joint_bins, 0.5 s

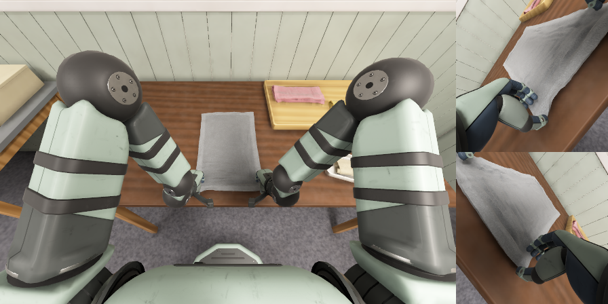R joints 123 5 27 139 34 48 12, 386 -122 26, 2 0 -100, 99 15 2, 32, tips 13 17 104, 18 61 105, 3 62 105, -10 61 102. L joints 127 -7 25 139 30 46 23, 382 107 27, 1 -1 -100, -99 13 -1, 32, tips 13 -17 104, 18 -62 105, 3 -61 105, -10 -62 102. Torso joints 701. Base. Head 0 55. Camera 126 0 623, 57 0 -82, 0 -100 0

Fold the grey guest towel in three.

142 132 133 131 127 110 126 100 128 128 128 128 128 128 128 128 128 128 128 128 143 136 133 131 123 110 120 101 128 128 128 128 128 128 128 128 128 128 128 128 128 128 128 128 128 128
